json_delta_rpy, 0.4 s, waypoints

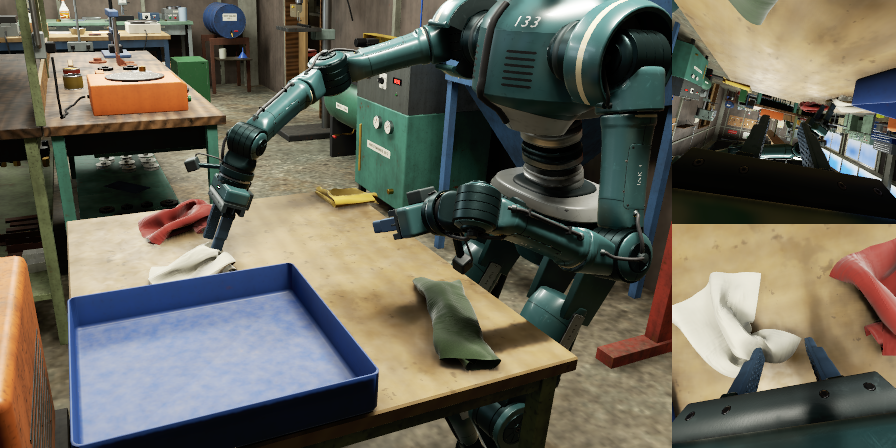R 648 -165 35, 37 -1 -93, 1 -100 1, 57. L 398 109 135, 16 -89 -42, 98 18 -1, 40. Base. Camera 873 958 518, -37 -85 -37, -92 40 2

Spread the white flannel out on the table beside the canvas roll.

{"right": {"position": {"x": 4.8, "y": 0.2, "z": -15.5}, "rotation": {"roll": 0.0, "pitch": -0.1, "yaw": -0.1}}, "left": {"position": {"x": 0.1, "y": 0.0, "z": -0.1}, "rotation": {"roll": -0.1, "pitch": 0.0, "yaw": 0.0}}, "base": {"forward": 0.2, "left": 0.0, "turn_left": 0.0}}
